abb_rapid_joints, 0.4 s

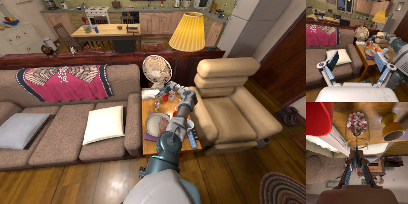R joints 101 106 -127 55 -26 56 88, 251 -794 113, 62 14 -77, -23 97 -1, 7. L joints 57 43 -8 100 -53 78 -26, 476 193 531, 6 -100 -7, -98 -7 17, 96. Torso joints 294. Base. Head -72 50. Camera 62 -76 913, 19 -61 -77, -95 -31 0
T_ROB_R: MoveAbsJ [100.8,105.7,-127.2,54.6,-26.3,55.8,87.8], vmax, fine, tool0;
T_ROB_R: g_MoveTo 7.4;
T_ROB_L: MoveAbsJ [57.0,42.9,-8.3,99.9,-53.1,78.4,-25.5], vmax, fine, tool0;
T_ROB_L: g_MoveTo 96.0;
Set_torso [294.1];
Set_base [0.0,0.0,0.0];
Set_head [-72.1,50.1];

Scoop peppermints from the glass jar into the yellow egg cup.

T_ROB_R: MoveAbsJ [101.0,105.6,-127.5,54.2,-26.1,56.0,87.6], vmax, fine, tool0;
T_ROB_R: g_MoveTo 14.2;
Set_base [0.0,0.2,0.0];
Set_head [-72.0,50.1];
